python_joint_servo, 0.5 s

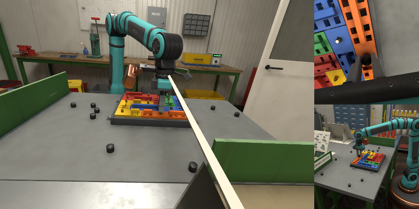R joints -7 2 102 0 77 119, 664 75 64, -1 0 -100, 93 -37 0, 21. Camera 1130 -166 303, -83 40 -39, 40 91 7
arm.servo_j([-0.125, 0.029, 1.775, -0.004, 1.341, 2.073])
arm.gripper.move(0.021)

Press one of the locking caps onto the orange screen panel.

arm.servo_j([-0.124, 0.038, 1.806, -0.006, 1.305, 2.073])
arm.gripper.move(0.000)
